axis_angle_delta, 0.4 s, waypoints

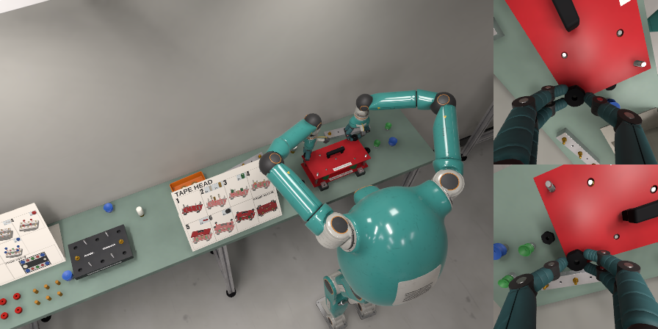R 494 -154 977, 0 0 -100, 26 97 0, 22, tips 0 -20 144, 12 19 145, -12 19 146. L 491 92 977, 2 1 -100, -87 50 -1, 22, tips 0 20 145, 12 -19 146, -12 -19 146. Base. Camera -490 720 2639, 52 -18 -83, -38 -93 -4

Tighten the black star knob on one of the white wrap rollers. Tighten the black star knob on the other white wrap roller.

right position: -0.1 0.1 0.0; rotation: 0.02 0.02 -1.00 0.6; gripper: 0.8; thumb: 0.0 0.6 -0.2; index: 0.0 -0.4 -0.1; middle: 0.0 -0.5 -0.2
left position: 0.1 0.1 0.0; rotation: 0.31 0.17 -0.94 0.7; gripper: 0.8; thumb: 0.0 -0.6 -0.2; index: 0.0 0.5 -0.2; middle: 0.0 0.5 -0.2
base: 0.0 0.0 0.0
